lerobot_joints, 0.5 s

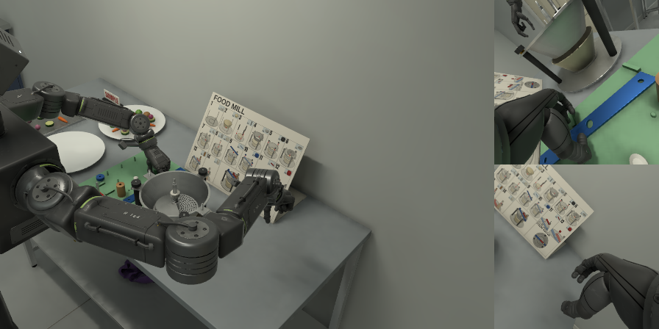R joints 113 79 -123 99 81 -44 20, 534 -419 212, 0 0 -100, 100 9 0, 40, tips 13 13 104, 20 65 105, 5 66 105, -8 34 55, -18 33 50. L joints 72 29 -100 66 121 -48 -72, 548 90 31, -1 0 -100, 0 100 0, 22, tips 13 -15 91, 13 -63 92, 5 -37 62, -8 -34 56, -18 -33 50. Torso joints 840. Base. Camera -224 -929 1063, 62 50 -60, 66 -75 5
{"right_j1.pos": 113.4, "right_j2.pos": 78.5, "right_j3.pos": -122.5, "right_j4.pos": 99.3, "right_j5.pos": 81.0, "right_j6.pos": -44.2, "right_j7.pos": 20.0, "right_grip.pos": 50, "right_thumb_x.pos": 12.8, "right_thumb_y.pos": 13.0, "right_thumb_z.pos": 104.2, "right_index_x.pos": 20.2, "right_index_y.pos": 65.3, "right_index_z.pos": 105.2, "right_middle_x.pos": 5.0, "right_middle_y.pos": 66.0, "right_middle_z.pos": 105.4, "right_ring_x.pos": -8.3, "right_ring_y.pos": 34.0, "right_ring_z.pos": 55.5, "right_little_x.pos": -18.3, "right_little_y.pos": 33.2, "right_little_z.pos": 49.7, "left_j1.pos": 71.8, "left_j2.pos": 29.3, "left_j3.pos": -99.6, "left_j4.pos": 66.1, "left_j5.pos": 120.9, "left_j6.pos": -48.3, "left_j7.pos": -72.0, "left_grip.pos": 28, "left_thumb_x.pos": 13.0, "left_thumb_y.pos": -14.9, "left_thumb_z.pos": 91.0, "left_index_x.pos": 13.5, "left_index_y.pos": -63.5, "left_index_z.pos": 91.6, "left_middle_x.pos": 5.2, "left_middle_y.pos": -36.6, "left_middle_z.pos": 62.4, "left_ring_x.pos": -8.2, "left_ring_y.pos": -33.8, "left_ring_z.pos": 55.6, "left_little_x.pos": -18.0, "left_little_y.pos": -33.0, "left_little_z.pos": 50.3, "t1.pos": 840.4, "forward.pos": 0.0, "left.pos": 0.0, "turn_left.pos": 0.0}

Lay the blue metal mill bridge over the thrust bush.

{"right_j1.pos": 113.4, "right_j2.pos": 78.5, "right_j3.pos": -122.5, "right_j4.pos": 99.2, "right_j5.pos": 81.1, "right_j6.pos": -44.2, "right_j7.pos": 19.9, "right_grip.pos": 50, "right_thumb_x.pos": 12.9, "right_thumb_y.pos": 12.8, "right_thumb_z.pos": 104.2, "right_index_x.pos": 20.2, "right_index_y.pos": 65.3, "right_index_z.pos": 105.2, "right_middle_x.pos": 4.9, "right_middle_y.pos": 66.0, "right_middle_z.pos": 105.4, "right_ring_x.pos": -8.3, "right_ring_y.pos": 34.0, "right_ring_z.pos": 55.6, "right_little_x.pos": -18.2, "right_little_y.pos": 33.2, "right_little_z.pos": 49.8, "left_j1.pos": 68.7, "left_j2.pos": 27.6, "left_j3.pos": -98.5, "left_j4.pos": 62.3, "left_j5.pos": 120.8, "left_j6.pos": -47.8, "left_j7.pos": -75.6, "left_grip.pos": 28, "left_thumb_x.pos": 13.1, "left_thumb_y.pos": -14.9, "left_thumb_z.pos": 91.0, "left_index_x.pos": 12.8, "left_index_y.pos": -63.5, "left_index_z.pos": 91.6, "left_middle_x.pos": 5.2, "left_middle_y.pos": -36.6, "left_middle_z.pos": 62.5, "left_ring_x.pos": -8.2, "left_ring_y.pos": -33.8, "left_ring_z.pos": 55.7, "left_little_x.pos": -17.8, "left_little_y.pos": -33.0, "left_little_z.pos": 50.4, "t1.pos": 840.4, "forward.pos": 0.0, "left.pos": -0.1, "turn_left.pos": 0.0}
